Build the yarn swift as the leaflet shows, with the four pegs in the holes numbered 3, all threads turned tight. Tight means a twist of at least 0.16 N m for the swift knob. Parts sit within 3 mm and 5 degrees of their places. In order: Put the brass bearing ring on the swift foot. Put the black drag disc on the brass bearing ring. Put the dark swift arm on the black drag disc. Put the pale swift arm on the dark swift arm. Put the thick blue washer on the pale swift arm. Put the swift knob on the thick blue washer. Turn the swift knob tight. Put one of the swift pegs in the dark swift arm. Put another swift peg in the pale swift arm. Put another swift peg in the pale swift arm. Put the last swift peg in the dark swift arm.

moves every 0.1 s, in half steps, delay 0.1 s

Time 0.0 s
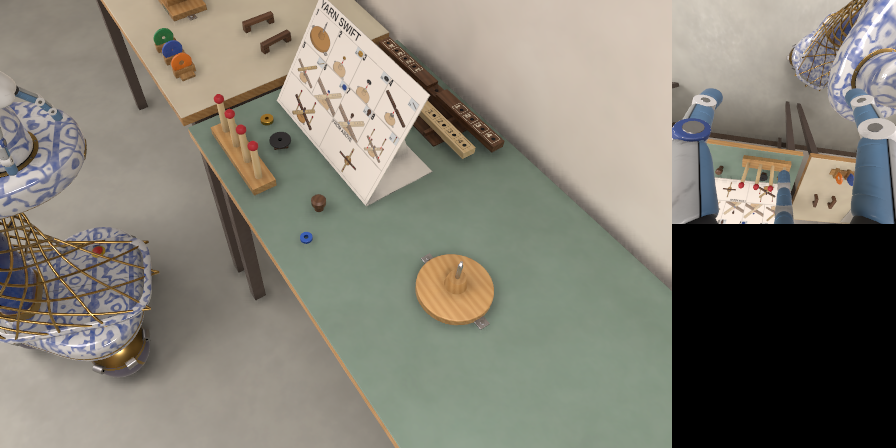C554 R347698448500600500479500598142t500418647i571541647m429541647e280640494

hold
R500494500
R500482500e500482500
R500468500e500464500
R500456500e500456500
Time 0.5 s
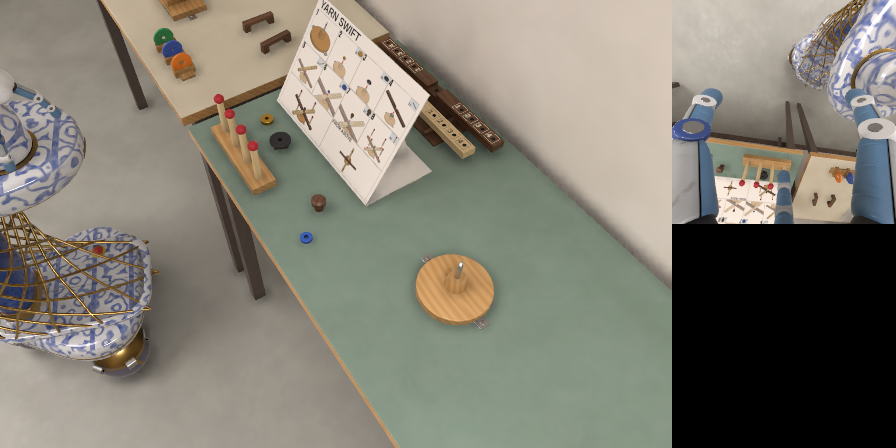C554 R347695448500600500479500598142t500418647i571541647m429541647e280638494

R500446500e500458500
R500450500e502460500
R500460500e500460500
R500460500e500460500
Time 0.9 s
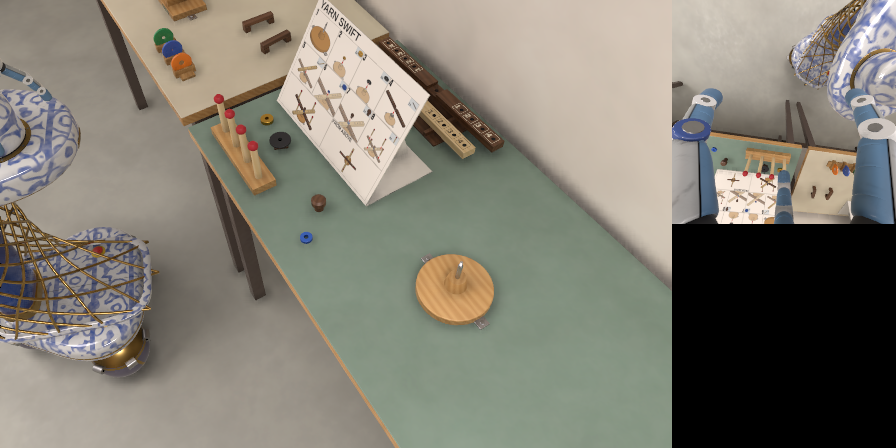C554 R347684448500600500479500598142t500418647i571541647m429541647e280629494

R500460500e500460500
R500464500e500460500
R500472500e500460500
R500486500e500474500
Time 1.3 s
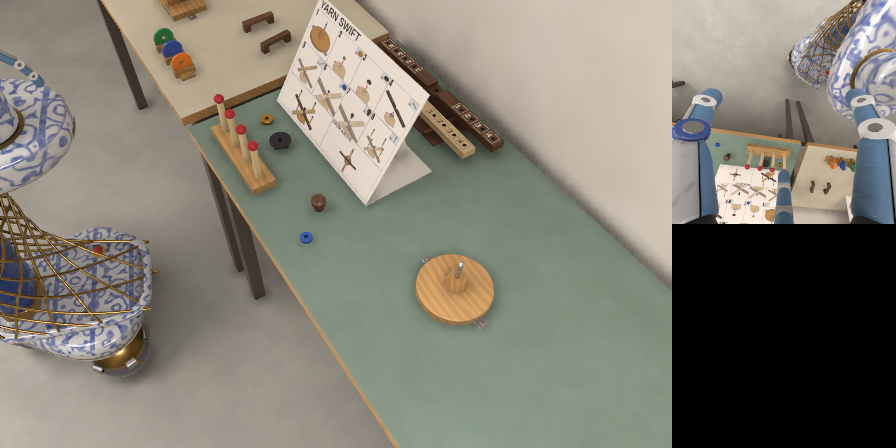C554 R347676448500600500479500598142t500418647i571541647m429541647e280620494

hold
hold
hold
hold
hold
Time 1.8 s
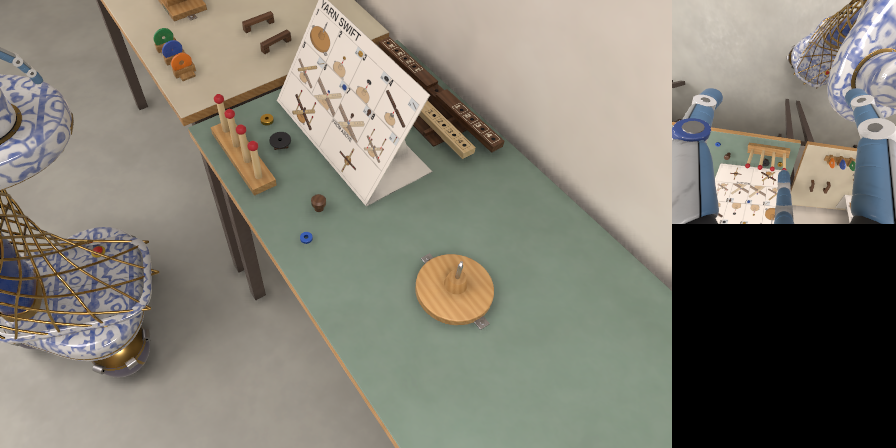C554 R347675448500600500479500598142t500418647i571541647m429541647e280617494

B502498501
B505493502
B508488504
B511484505
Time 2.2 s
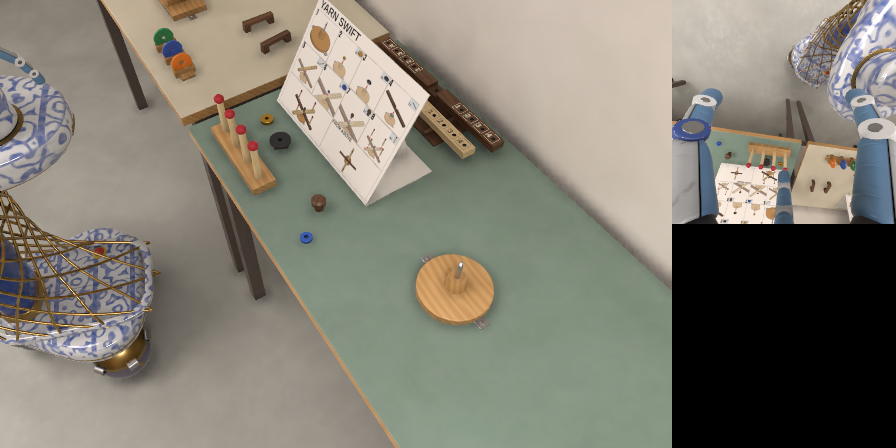C554 R349675447500600500479500598142t500418647i571541647m429541647e281617493

B515479507
B519474509
B522469510
B525465511
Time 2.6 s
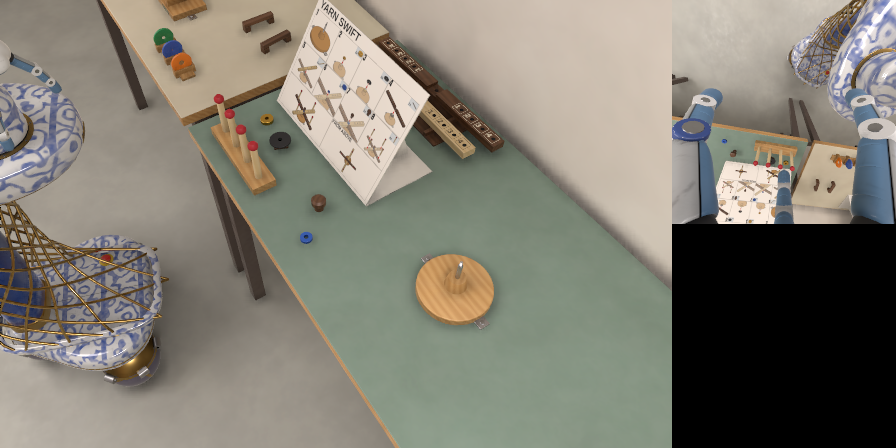C554 R359675440500600500477500597142t500418647i571541647m429541647e289617486

B528461513
B531457514
B533454515
B535452516
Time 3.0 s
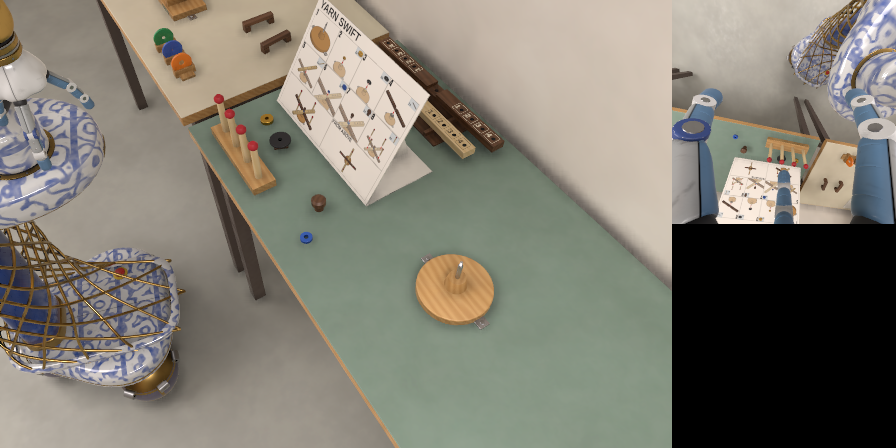C554 R381675427500600500472500596142t500418647i571541647m429541647e310617468

B537449516
B539446517
B541444518
B542443519
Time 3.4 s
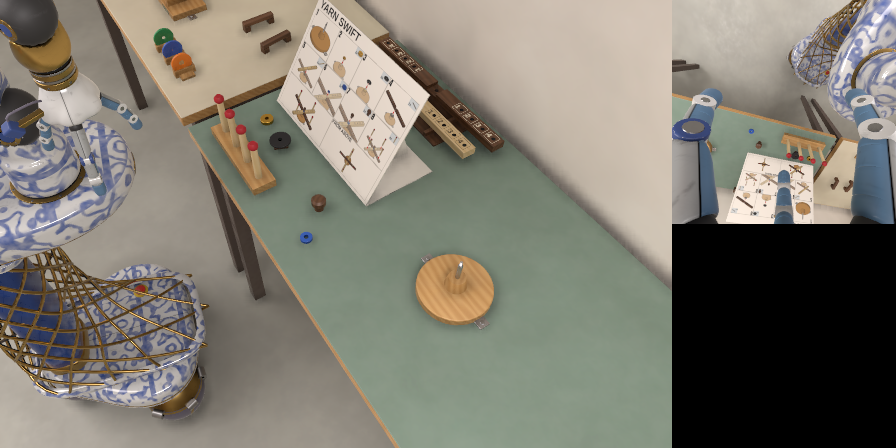C554 R403675415500600500468500595142t500418647i571541647m429541647e327617455

B542443519
B542442519
B542442519
B542442519
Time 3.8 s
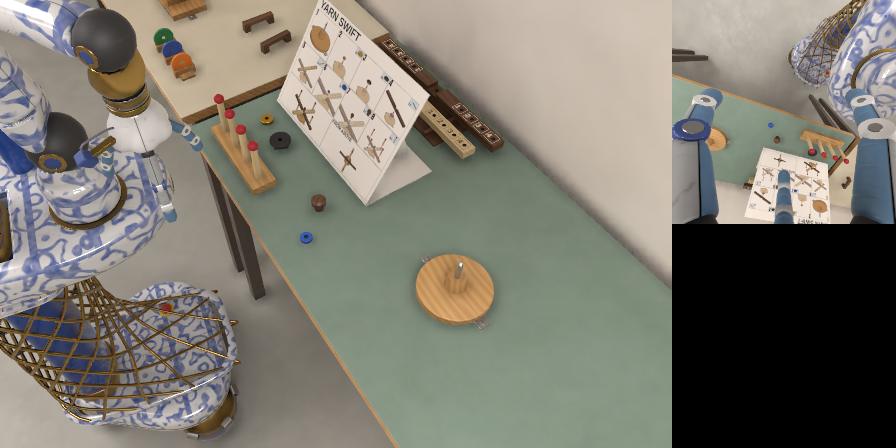C554 R431675402500600500462500593142t500418647i571541647m429541647e354617437

B542443519
B541444518
B539446517
B537449517
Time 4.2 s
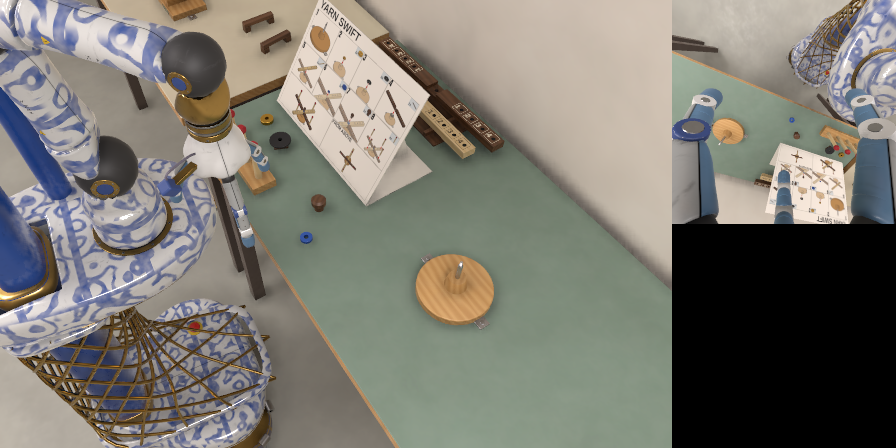C554 R460675390500600500457500590142t500418647i571541647m429541647e381617421

B536451516
B534453515
B531457514
B528461513
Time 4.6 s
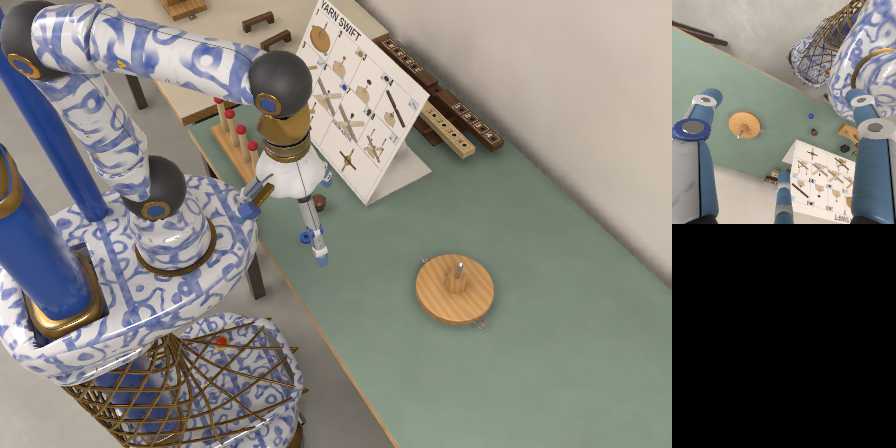C554 R485675381500600500453500588142t500418647i571541647m429541647e404617408

B526464512
B523468510
B519473509
B516478508
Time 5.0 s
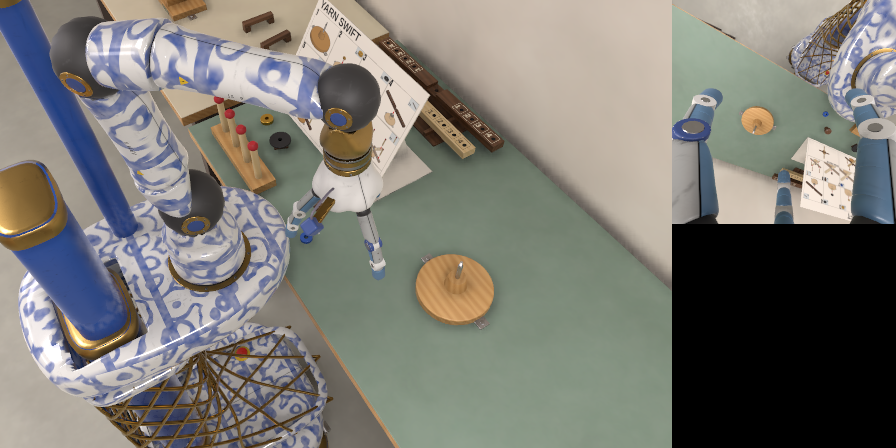C554 R502675376500600500450500586142t500418647i571541647m429541647e422617400

B513482506
B509487504
B505492502
hold
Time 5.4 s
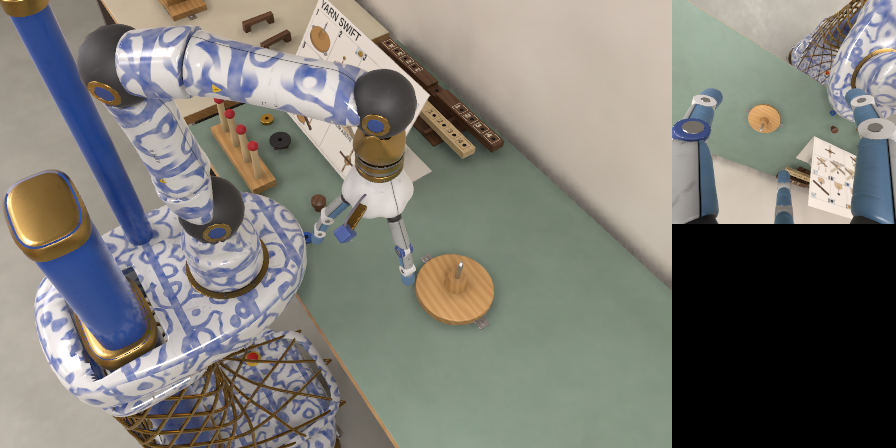C554 R511675374500600500448500586142t500418647i571541647m429541647e432617396

hold
hold
B503500500
B512499500
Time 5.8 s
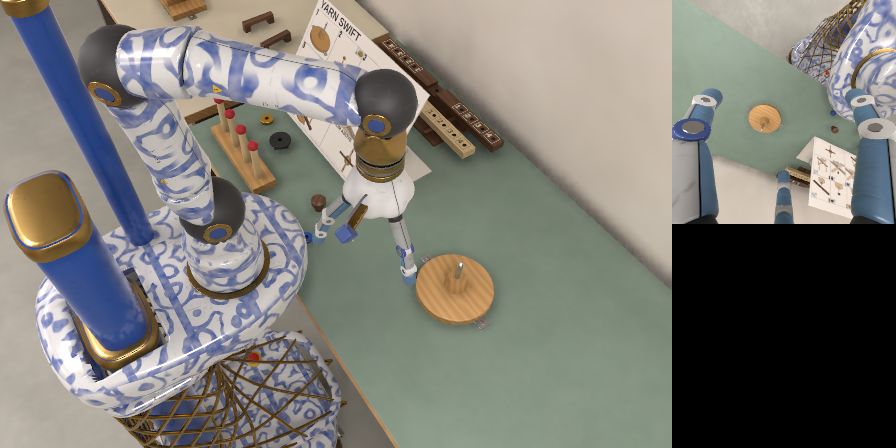C554 R511675374500600500448500586142t500418647i571541647m429541647e432617395

B523499501
B531499501
B536498501
B538498501
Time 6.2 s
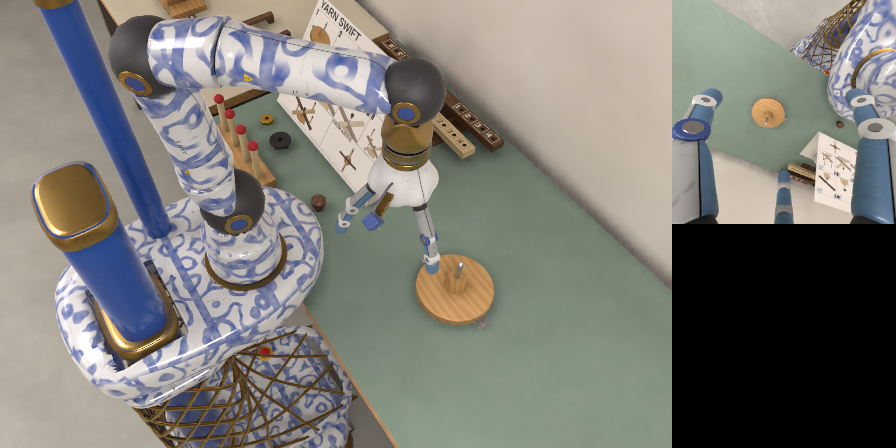C554 R521675379501600500448500585142t500418647i571541647m429541647e440617400

B536498501
B529499501
B520499501
B510499501
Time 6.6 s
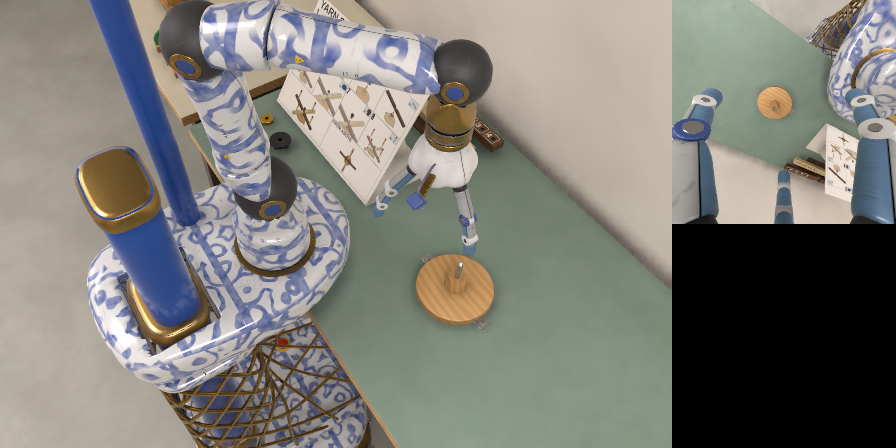C554 R533675386500600500448500585142t500418647i571541647m429541647e454617407

hold
hold
hold
hold
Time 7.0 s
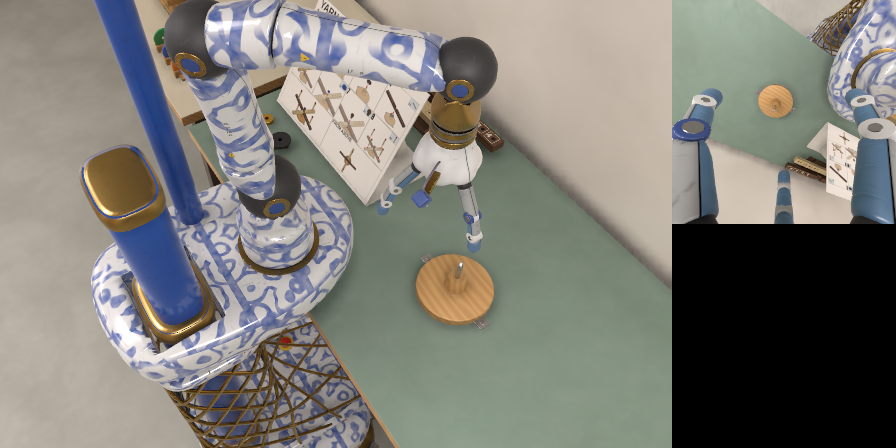C554 R534675387500600500448500585142t500418647i571541647m429541647e456617408

hold
hold
R504506518500506500500t500505500i496498500m504498500
R506512538500514500500t500510500i491495500m509495500
R509518561500522500500t500512500i490494500m510494500
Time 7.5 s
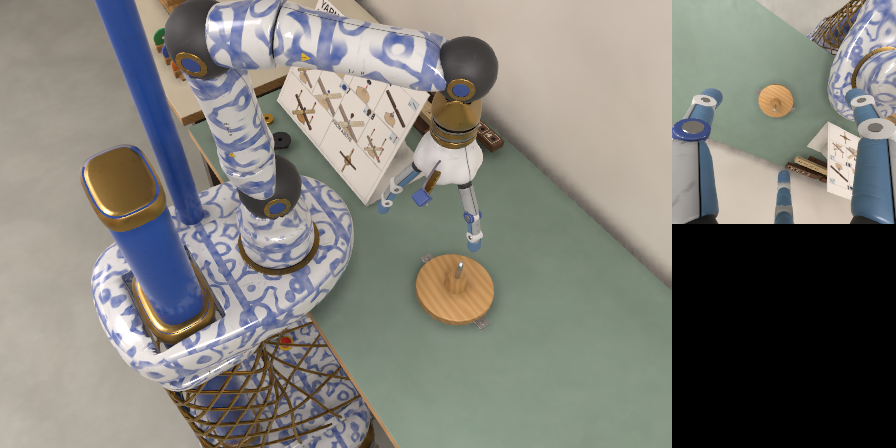C554 R535676389500600500451500587142t500421647i569540647m431540647e456617408

R513524579500530500500t500510500i491495500m509495500
R515528589500534500500t500507500i491495500m509495500
R518530592502534500500t500505500i491495500m509495500
R516530593502536500500t500505500i491495500m509495500
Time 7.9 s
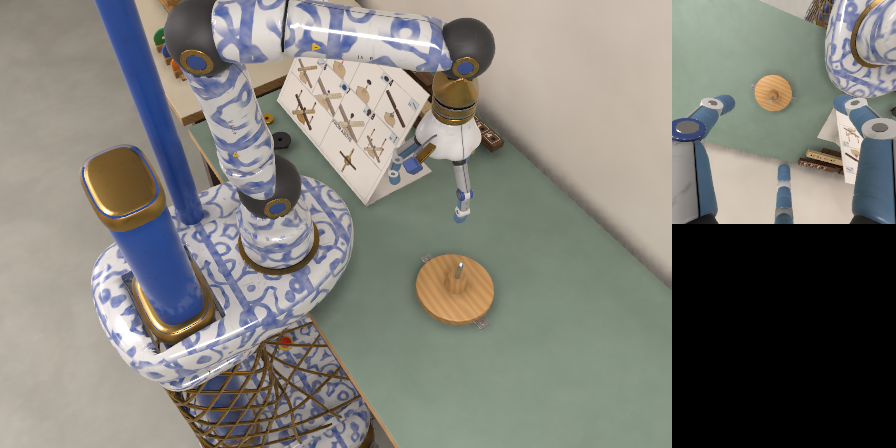C554 R537681405500600499469501595119t500433647i558534647m442534647e456617409

R516530593502536500500t500506500i491495500m509495500
R514530593502536500500t500507500i491494500m509494500
R512532594502536500500t500508500i491494500m509494500
R506534595502534500500t500508500i490494500m510494500
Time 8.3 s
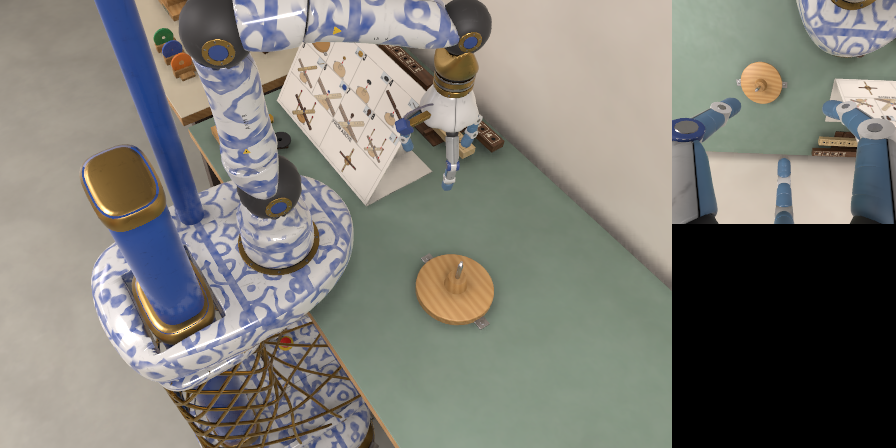C554 R540687425500600499496501600098t500439647i547528647m453528647e461616412

R498534595502534500500t500508500i490494500m510494500
R485534591502536500500t500508500i490494500m510494500
R474536588502536500500t500508500i490494500m510494500
R465538583502536500500t500510500i495497500m505497500
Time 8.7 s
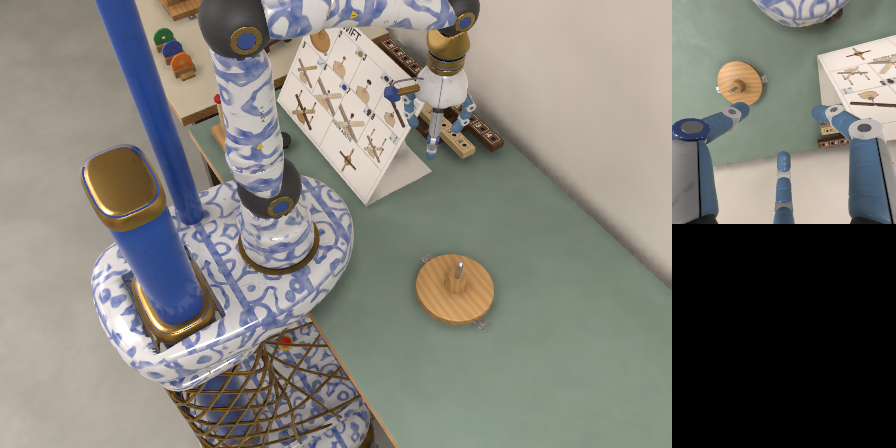C554 R539695446500600499523501597074t500449647i536521647m464521647e466616416

R456538579502536500500t500512500i495498500m505498500
R446536573502536500500t500512500
R437534569502534500500t500507498i488493496m512493496
R433534566502534500500t500502500i499499500m501499500
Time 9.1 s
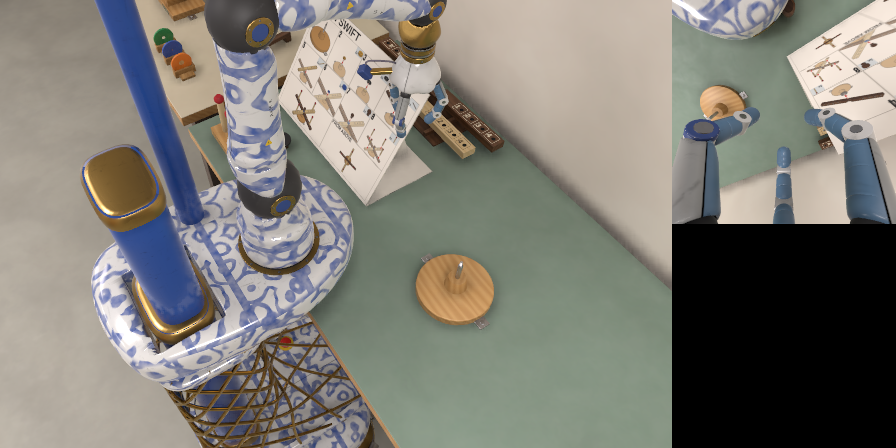C554 R529704463500600499549501587055t500462647i530517647m470517647e467616418

R432536562502536502500t500502500
R431536560502536502500m495503501
R432536562500536502500i503502500
R430536563500534500500
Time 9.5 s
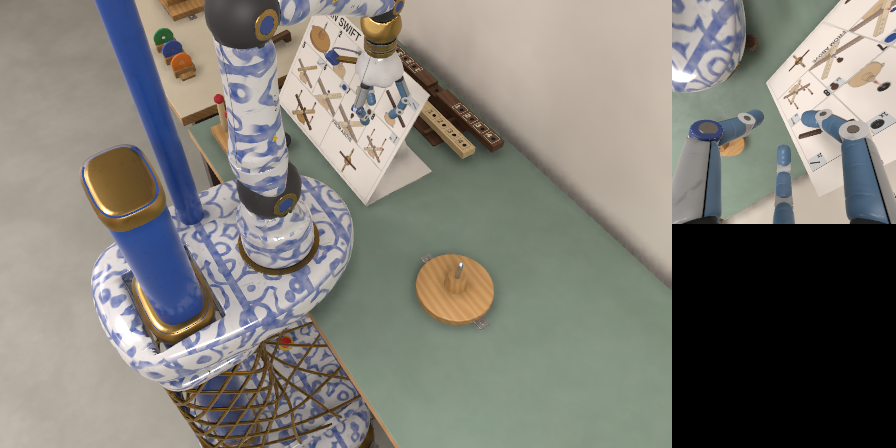C554 R514712477500600499571500571049t500466647i528516647m472516647e467616420

R430536563502532500500
R430536563502520502500
R430536563
R430536564
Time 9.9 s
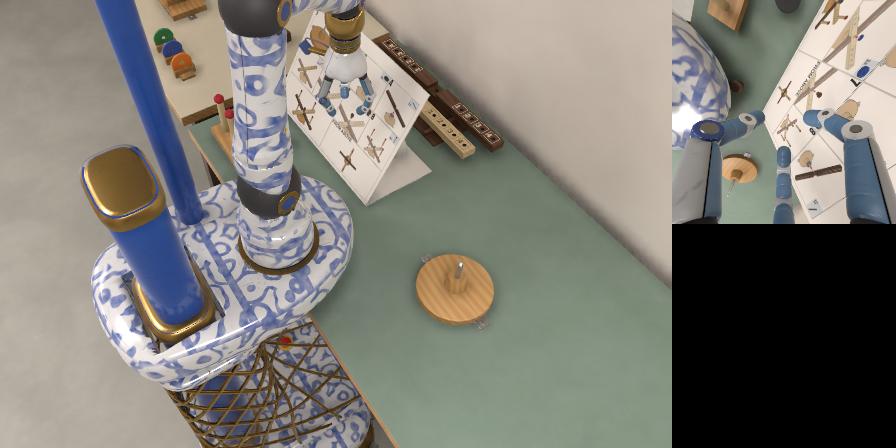C554 R496721492500600499585500553051t500467647i529517646m471517646e473617429

R428536565
R428538565
R428538565
R428538565
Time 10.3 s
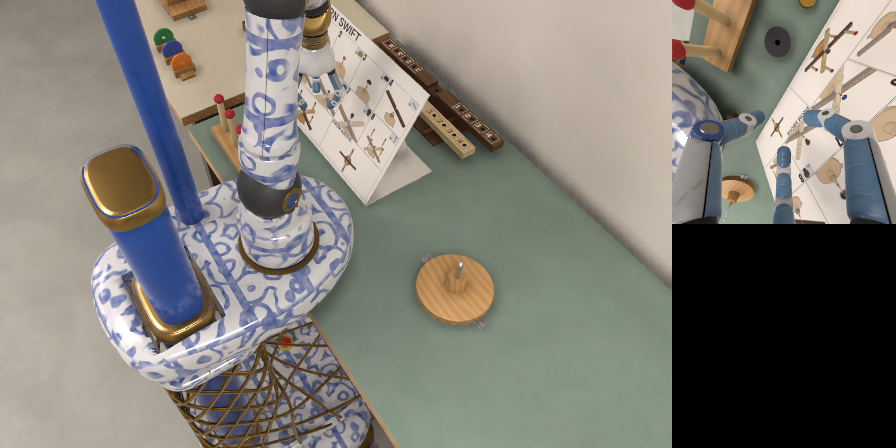C554 R479729506500600499585500553051t500467647i529517646m471517646e478620442

R428538565
R428540563
R430542563
R436550561
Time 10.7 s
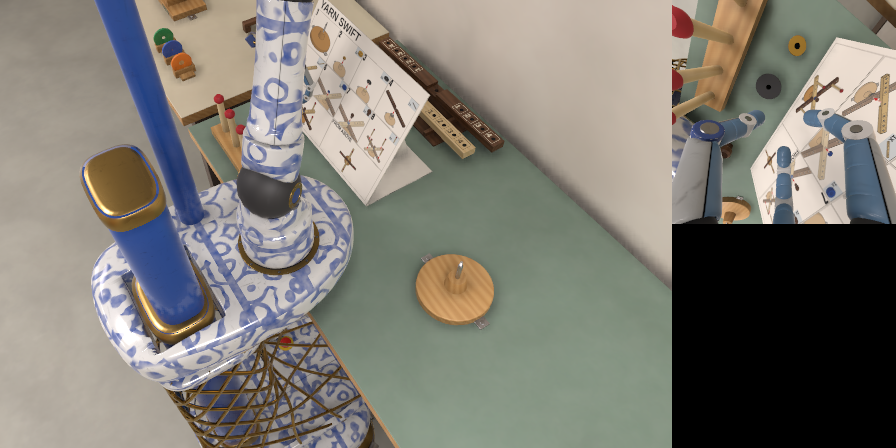C554 R465737518500600499585501553051t500467647i529517646m471517646e479626455

R441560556
R451568546e486550569
R464570532e489548560
R480558519e491536541
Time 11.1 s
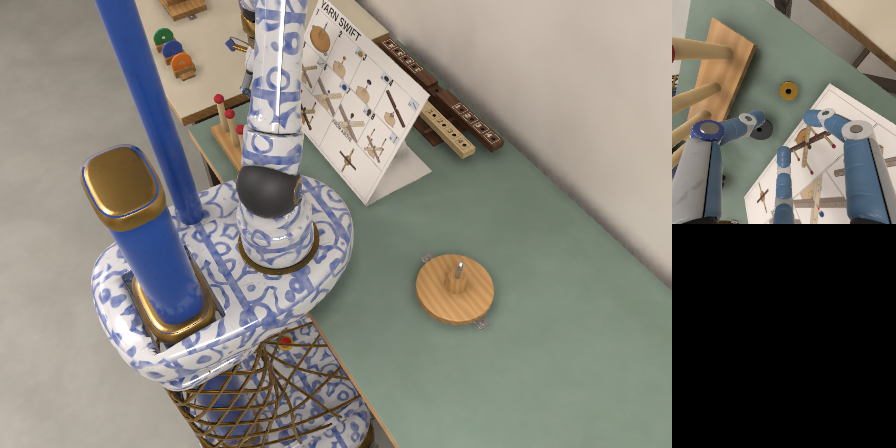C554 R450751531500600499585501553051t500467647i529517646m471517646e475639474

R493542508e495524524
R500522502
hold
R502502500
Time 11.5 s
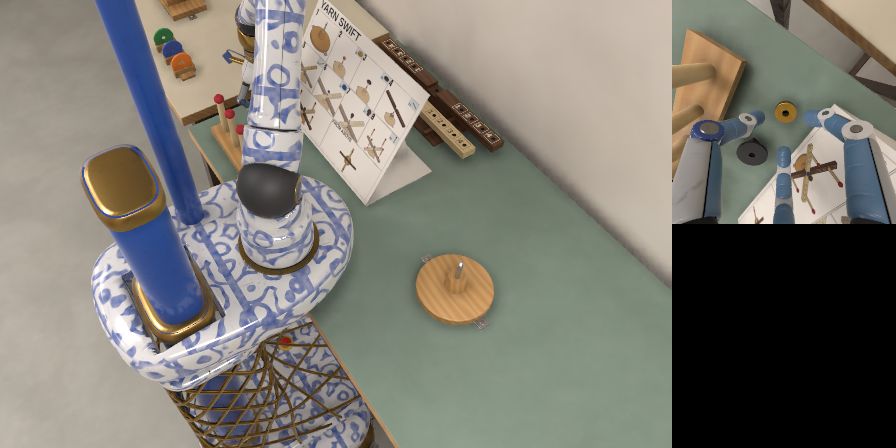C554 R448759532500600500585500553051t500467647i529517646m471517646e474642478

hold
hold
hold
hold
R500512500
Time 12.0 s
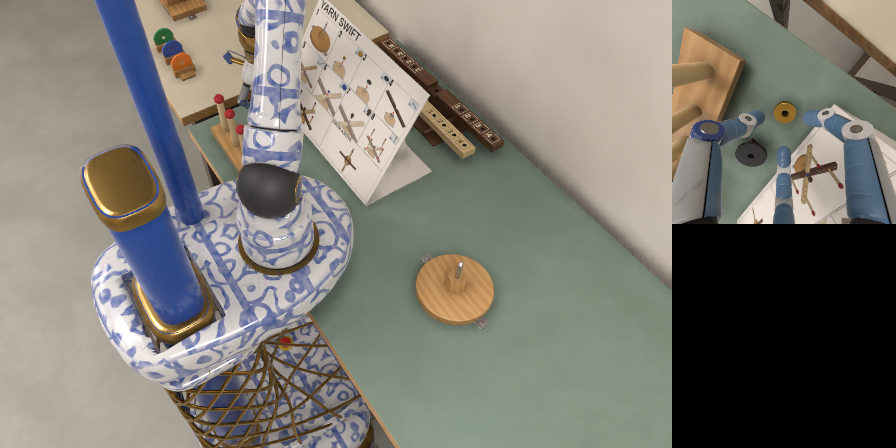C554 R449759532500600500584500554051t500467647i529517646m471517646e474642478

R498526502
R498530502
R498526500
R500516500
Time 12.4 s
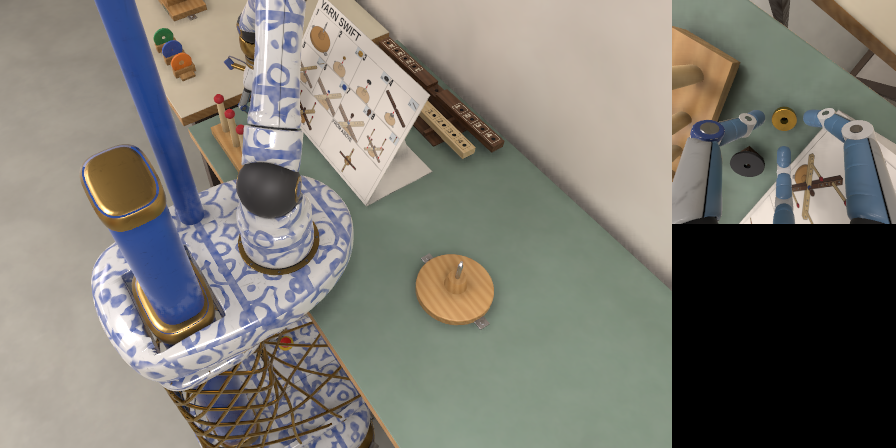C554 R448765533500600500585500553051t500467647i529517646m471517646e474645480

hold
R500500500
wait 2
R500500500
R500504500
R500510500
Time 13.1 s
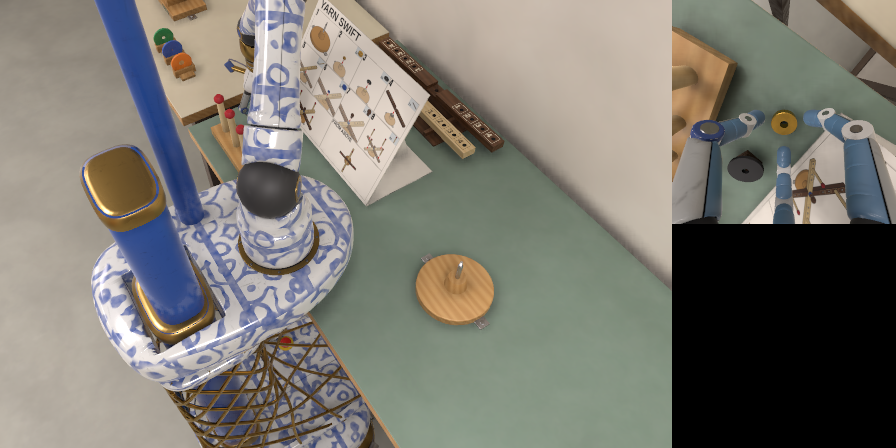C554 R448766533500600500584500554051t500467647i529517646m471517646e473646481

R500512498t500504500i497498500m503498500
R500510498t500503499
R500508500t500501500i500500501m500500501
R498508500t500501500i499500500m501500500
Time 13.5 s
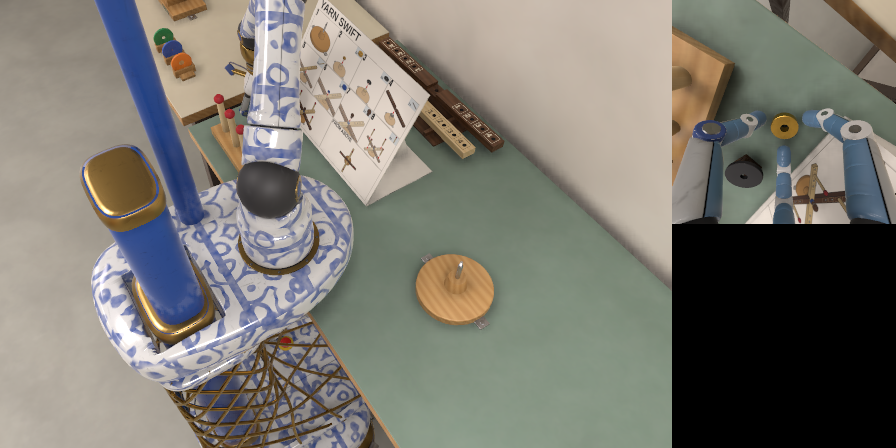C554 R448768533500600500584500554047t500469647i528516646m473516646e473647482

R498508500t500505499i494497498m506497498
R500508500t500501500i498499500m502499500
R500498500t500504499i494496499m506497499
Rt500506498i491495497m509495497
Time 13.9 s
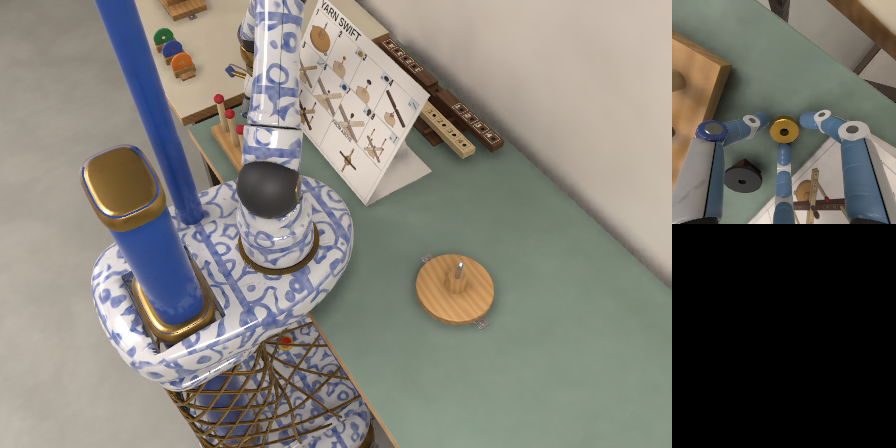C554 R448770533500600500584500554040t500472646i524514645m476514645e473648483

Rt500509497i488493495m512493495
Rt500508498i490494496m510494496
Rt500507498
hold
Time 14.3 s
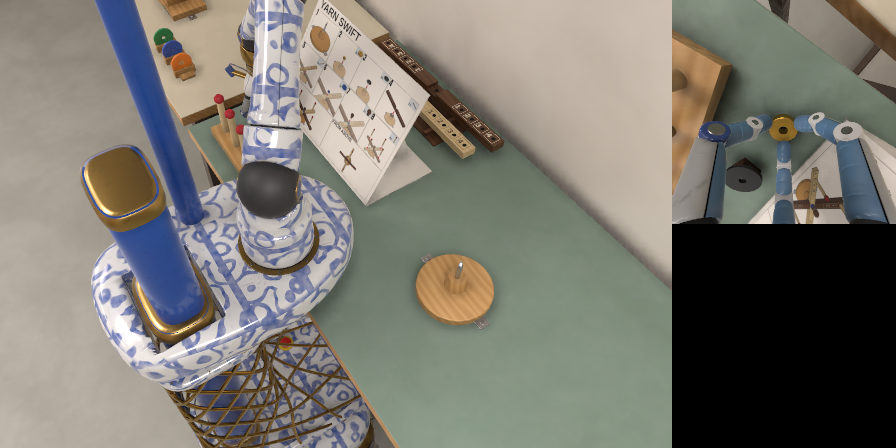C554 R448769533500600500584500554029t500476645i519511644m481511644e473648483

R502500500t500507497i492495497m508495497
hold
Rt500506498m507496498
Rt500502500i499499500m501500500
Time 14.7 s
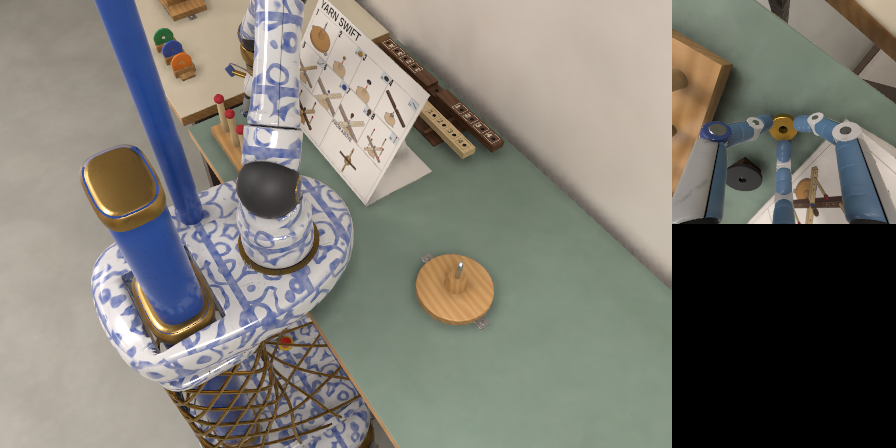C554 R448769533500600500584500554027t500477645i518510644m482510644e473647483

Rt500501500
hold
hold
R500488498
R502470498
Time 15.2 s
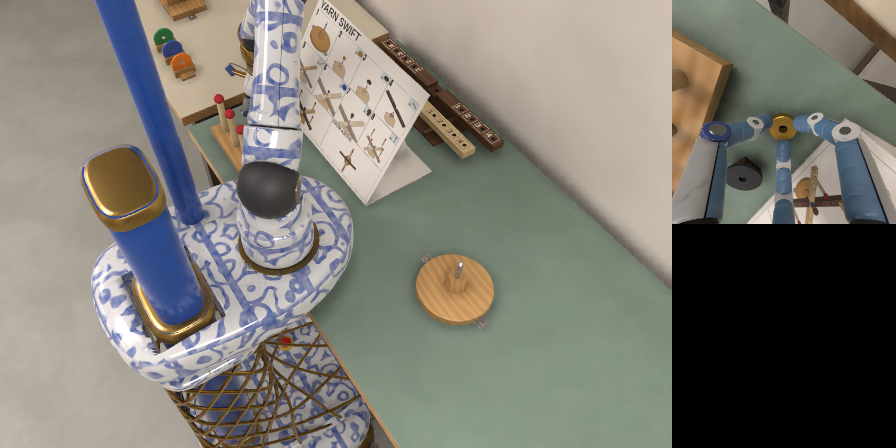C554 R448769533500600500584500554027t500477645i518510644m482510644e473647482

R505446497t500503500i497499500m503498500
R511428494t500503499i496498499m504498499
R527422484t500498502i503502503m497502503
R523450485t500501502i500500503m500500503
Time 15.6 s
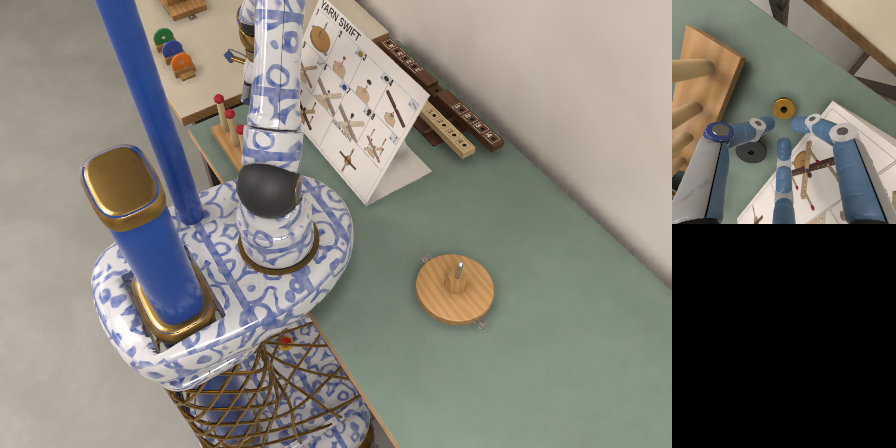C554 R450756532500600501584500554021t500480644i515509644m485509644e474641476

Ri500500502
R500500500t500504500i496498500m503498500
Rt500505500i495497500m505497500
Rt500505500m505497500
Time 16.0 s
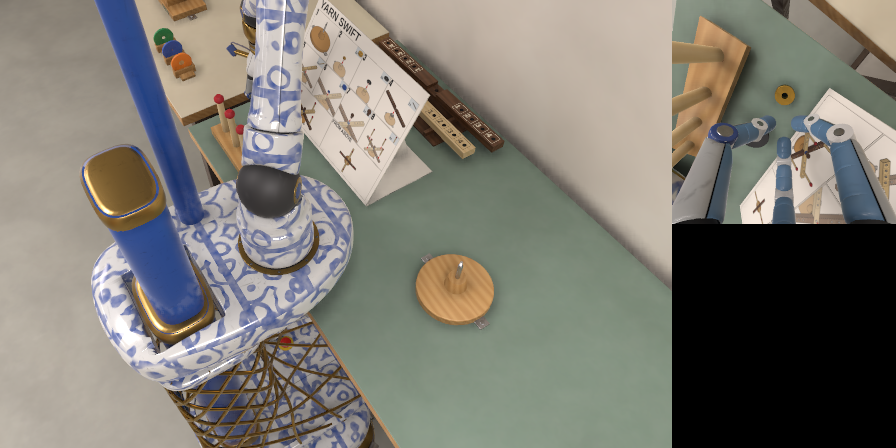C554 R452752530500600500584500554020t500481646i515509646m485509647e476637472

Rt500504500i496498500m504497500
Rt500505500i495497500m505497500
Rt500505500i495497500m505497500
Rt500505500i495497500m505497500
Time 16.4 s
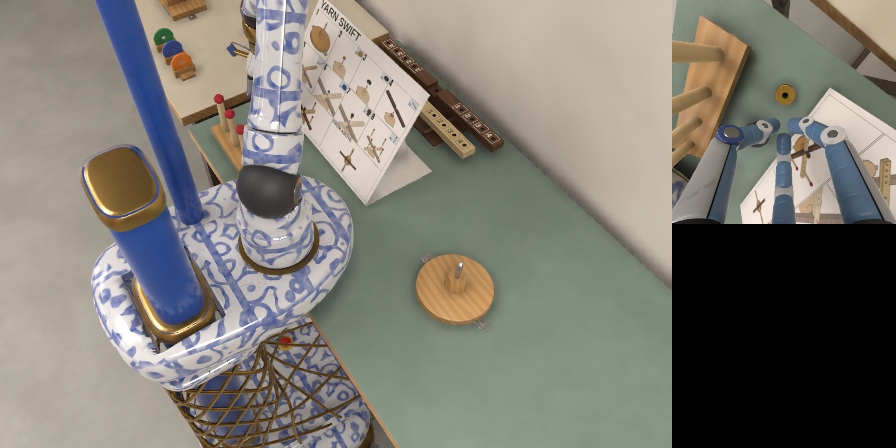C554 R452752530500600500584500554009t500487647i511506647m490506647e476637472

Rt500505500i495497499m505497499
R500502500t500498500i503502499m497502499
R497512503t500491500i509505499m491505499
R491524506t500485500i513508500m486508500
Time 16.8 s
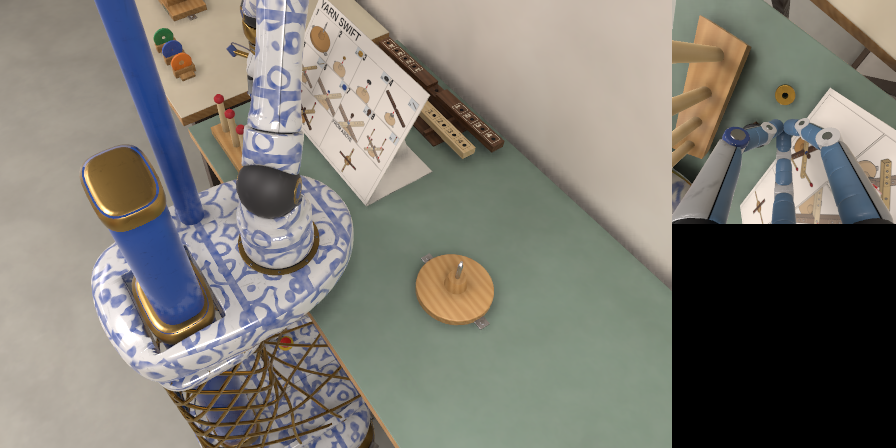C554 R452752530500600500584500554003t500490647i508504646m492504647e476637472

R489530506t500482500i516510501m484510501
R489534506t500485500i514508501m486508501
R489534506t500491500i509505500m491505500
R489534506
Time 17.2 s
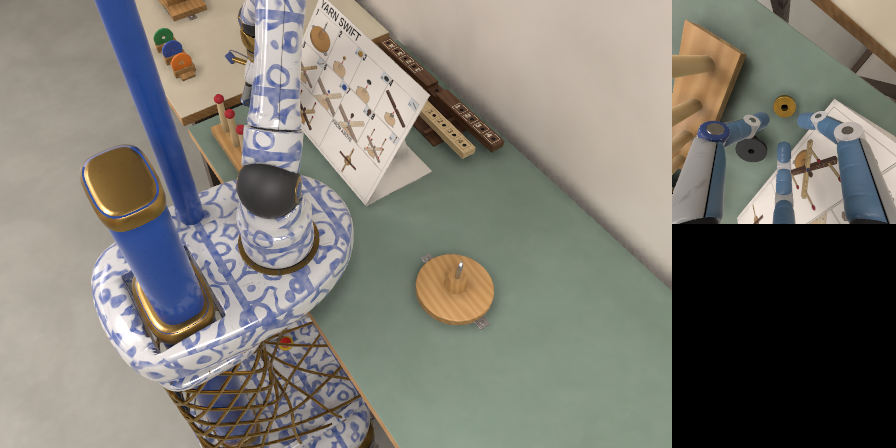C554 R449760532500600500585500553044t500469647i526515647m474515647e474642478

R491530506
R493524504
R494516501
hold
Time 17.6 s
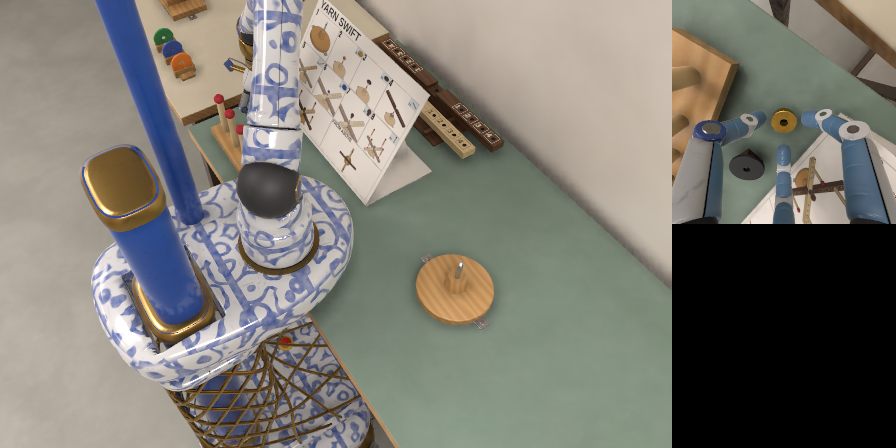C554 R448766533500600500584500553047t500469647i527516647m473516647e473646481

hold
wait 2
R500506498t500503499i497499499m503498499
R500512498t500506498i493496498m507496498
R502514500t500502499i498499499m503499499
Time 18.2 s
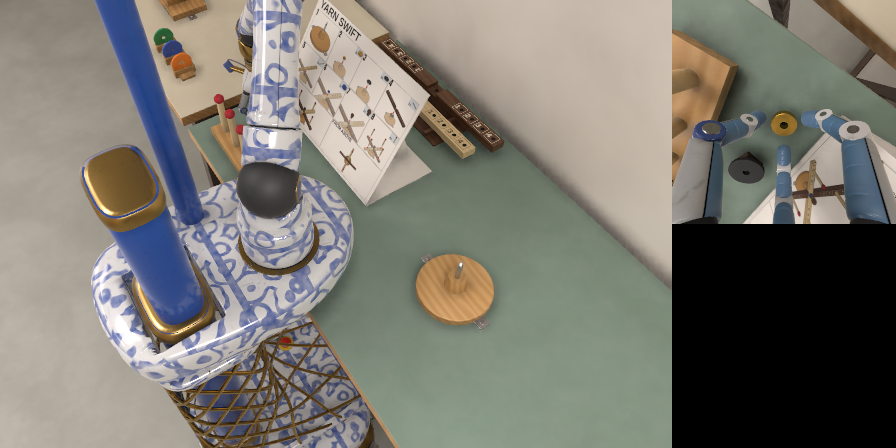C554 R448766533500600500584500554046t500469647i527515646m473515647e472646481

R502514500t500505499i494497498m506497498
Rt500498501i503501501m497502501
R500502500
Ri504502502
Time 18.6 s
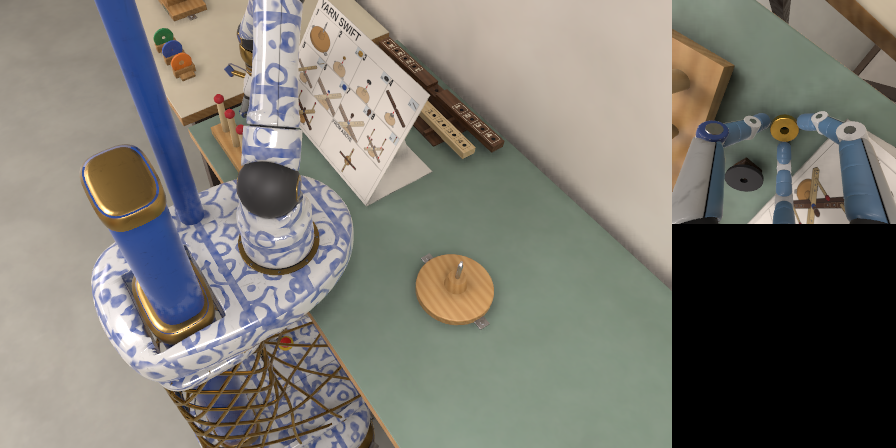C554 R448769533500600500584500554035t500474645i522513645m478513645e472647483

R500500500
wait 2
R500502500
R500504500t500502500i497499500m502499500
Rt500504500i495498500m504498500
